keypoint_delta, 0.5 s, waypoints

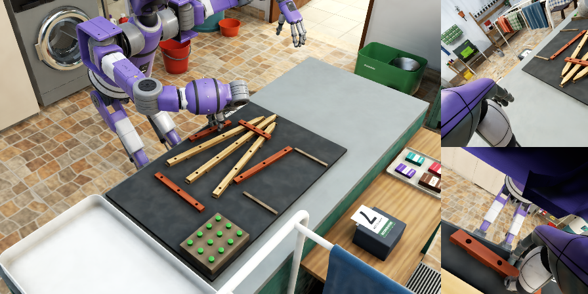R -16 978 1253, 0 100 0, -59 0 81, 15, tips 15 31 124, 24 61 125, 6 61 125, -10 40 63. L 260 778 1552, 0 100 0, -54 0 84, 96, tips 15 12 123, 21 -106 124, 4 -106 125, -13 -107 122. Base. Camera 1007, 0 65 76, 100 0 0

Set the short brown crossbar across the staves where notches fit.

R500462500492499512509499488t502519494i499491497m499490496r500500495 L500500499 B501500500
